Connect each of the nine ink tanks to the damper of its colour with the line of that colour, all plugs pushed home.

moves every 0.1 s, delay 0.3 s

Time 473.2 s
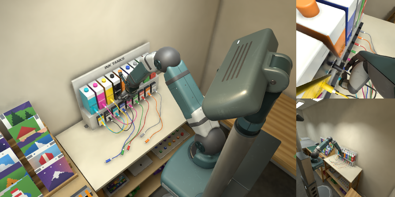C547 R460761491431572493559562551006t518532606i518561608m506544573e516639431

R501500500
R503499500
R503497500
R502498500
hold
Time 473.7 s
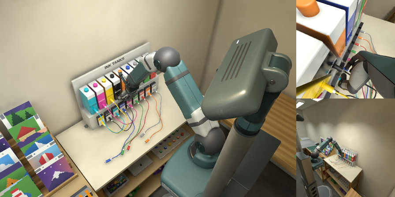C547 R460761491431572494559562551007t518531607i518563608m506544574e516639431

hold
Rt499503500i500496500
Rt500505500i501495500
Ri501495500
Ri501495500
Ri500495500
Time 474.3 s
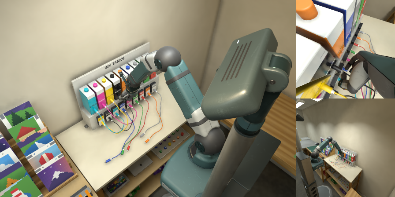C547 R461760491431572494559562551005t518533607i518561608m506544574e517639431

Rt500501500i500495500
Rt500497499i501495499
Ri501495499
Rt500497500i501495499
Rt500501500i500499500
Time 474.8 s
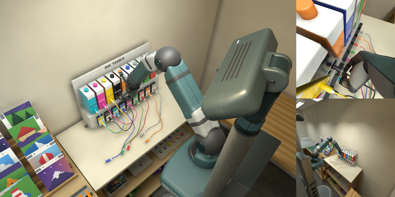C547 R461760491431572494559562551000t518537607i519553608m506544574e517639431

Rt500505499i500498498m500500498
Rt500506498i500497497m500500497
hold
Ri501496498m500500497
Rm500500497
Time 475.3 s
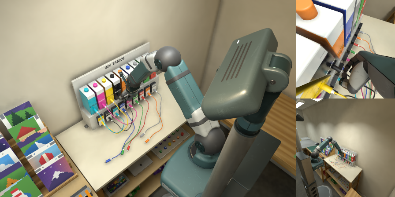C547 R461760491431572494559562551000t518535606i519551608m506544573e517639431

Rt500505498m500500497
R499500501t500507497i501494496m500500497
R499499501t500508497i501493496m500500497
R498499503t501508496i501493495m500500497
R496499505t501509496i502492495m500500497
R494499506t501509495i501491494
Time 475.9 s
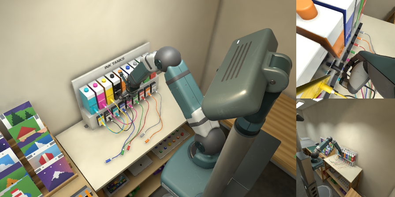C547 R461760491431572494559562551000t518536606i519551608m507544568e517639431

R493498507t502510495
R493499508i502490493m500500501
R492498509i502489493
R491498510t504510495
R490498511t505511495i502488492
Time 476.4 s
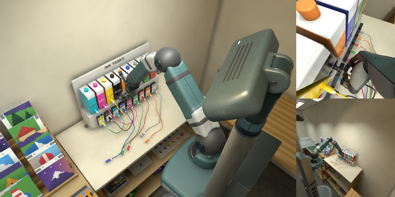C547 R461760491431572493560562551000t515537606i520551608m507544564e516639431

R489498511
Rt506512494i503487491m500501499
hold
hold
R495499505i503487491
